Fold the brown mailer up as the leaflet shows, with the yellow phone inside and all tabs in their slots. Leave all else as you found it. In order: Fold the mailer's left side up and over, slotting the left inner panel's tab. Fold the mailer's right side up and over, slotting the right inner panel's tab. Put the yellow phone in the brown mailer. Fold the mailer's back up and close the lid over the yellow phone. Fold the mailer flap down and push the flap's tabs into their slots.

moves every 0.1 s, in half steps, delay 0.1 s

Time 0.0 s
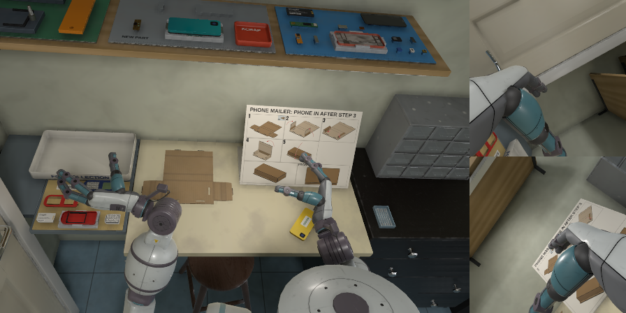C549 R572720423420493559559484579119t521486652i530630654m506630655e656821331 L425712410441483579579509561119t521513652i530370654m506370654e458823330

hold
R500496500e486504498 L500496500e519504506
R500488500e455510488 L501488498e557510520
R501476498e434508484 L501478498e585506529
R501466498e429496480 L499468497e595494532
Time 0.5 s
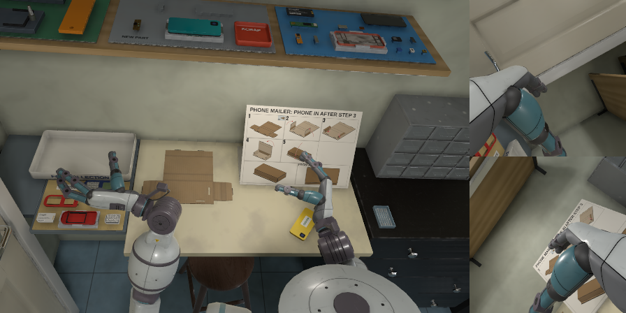C549 R572718423420493559559484579119t521486652i530630654m506630655e652822330 L425710410441483579579509561119t521513652i530370654m506370654e463823332

R501456498e429484484 L500458500e592480533
R498448499e432476491 L501450498502500501500e587468537
R498448499e439470496 L501448498e577462536
R500452500e454468494 L500454500e563460526
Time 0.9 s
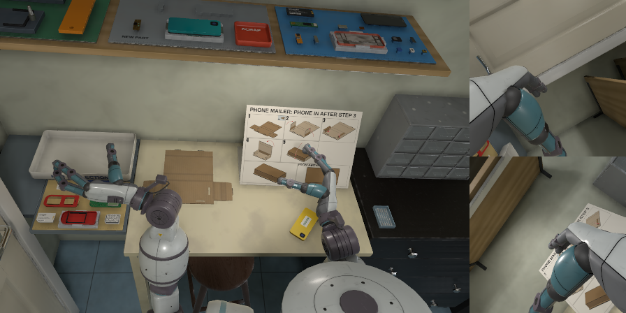C549 R572708422420493559559484579119t521486652i530630654m506630655e637819328 L425700409441483579579509561119t521513652i530370654m506370654e482820340

R500458500502500501500e463468491 L500460500e552460516
R500458500e465468491 L500458500e547460517
R500458500e469466492 L500460500e543458516
R500458500e470462495 L500460500e544456514
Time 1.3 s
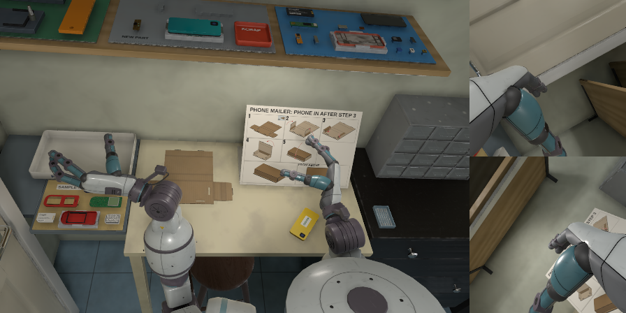C549 R572698422419492559559483579119t521486652i530630654m506630655e629812326 L425690409441483579579509561119t521513652i530370654m506370654e494811345

R500460500e473462494 L500460500e543456511
R500456500e472462495 L500456500e543452516
R500458500e473462494 L500458500e540452512
R500458500e473460494 L500458500e541452511
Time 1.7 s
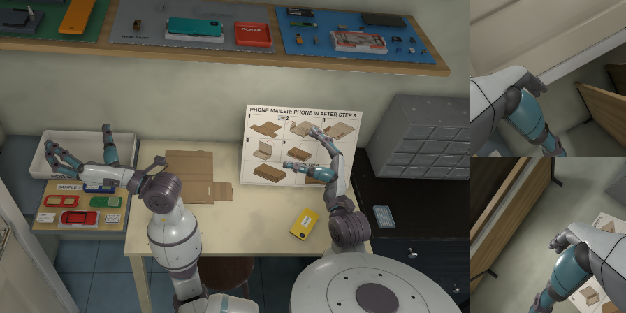C549 R572689422420492559559483579119t521486652i530630654m506630655e623804325 L424681409441483579579509561119t521513652i530370654m506370654e503802348

R500456500e473458494 L501458498e543450511
R500458500e478458491 L501460498e541450509
R500458500e476458490 L500458500e543446509
R500458500e474458488 L500458500e544444507
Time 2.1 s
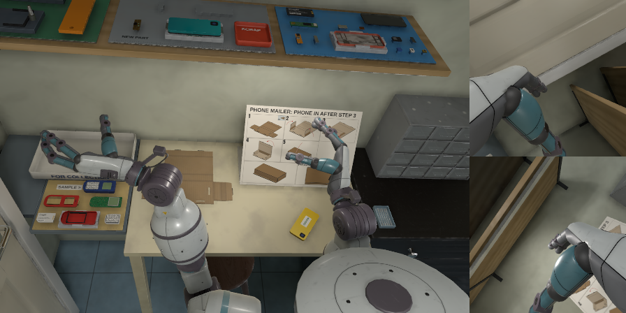C549 R572680422420492559559483579119t521486652i530630654m506630655e618796324 L425673409441483579579509561119t521514652i530370654m506370654e512791350

R498456499e472456489 L500458500e548440509
R500458500e473456487 L500460500e550440507
R501458498e471456485 L500460500e555436506
R500466500e471456478 L500466500e558436501
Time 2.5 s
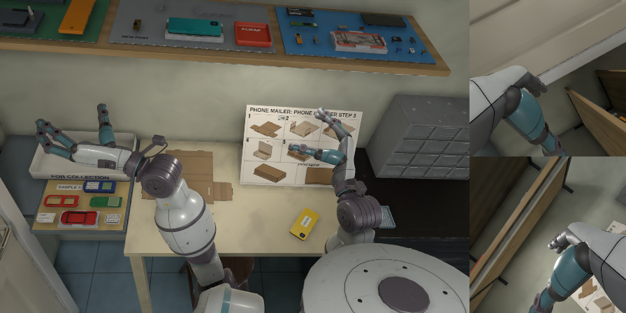C549 R572671422419492559559483579119t521486652i530630654m506630655e612786322 L424663409441482579579509561119t521513652i530370654m506370654e521779352

R499476502e472460468 L499474502e561438492
R499488502498500499500e470470468 L501486503e561446494
R501498503e471486478 L501498503498500499500e550464501
R501506503 Le528486505
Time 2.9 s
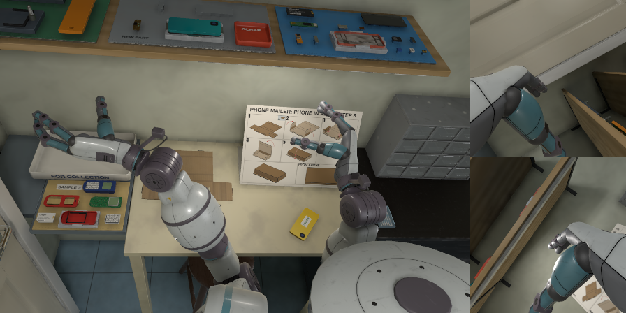C549 R572667422419493559559484579119t521486652i530630654m506630655e606778316 L425659410441483579579509561119t521514652i530370654m506370654e534766351

L499500502
hold
hold
E499500
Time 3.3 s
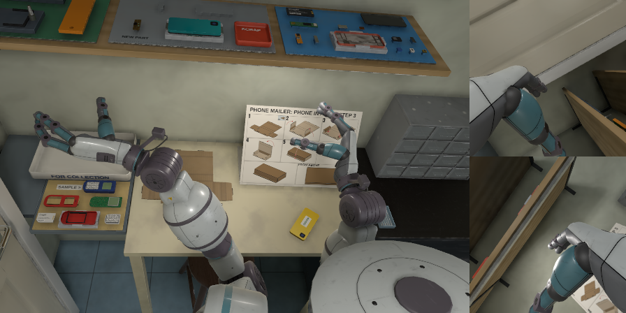C549 R572668423420493559559484579119t521486652i530630654m506630655e604778315 L425659410441483579579509561119t521514652i530370654m506370654e537764351

E487503
E462507
E430514
E397520
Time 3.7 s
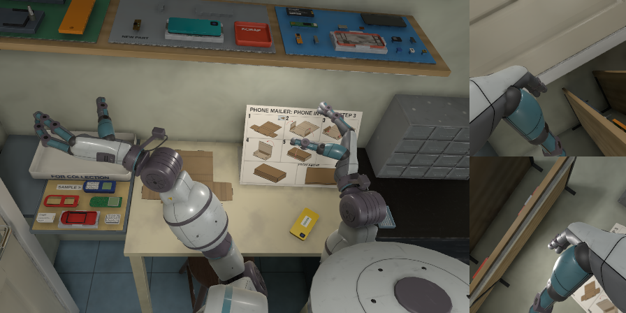C549 R572667423420493559559484579119t521486652i530630654m506630655e604778315 L425659410441483579579509561119t521514652i530370654m506370654e537764351

R500498500 E370525
E353528
E347530
E352529
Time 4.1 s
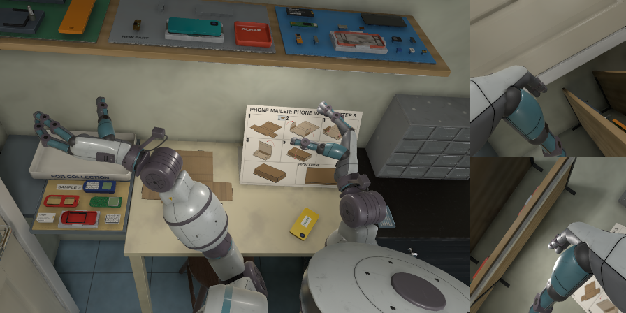C549 R572667423420493559559484579119t521486652i530630654m506630655e604778315 L425659410441483579579509561119t521514652i530370654m506370654e537764351

E368526
E394521
E429514
hold
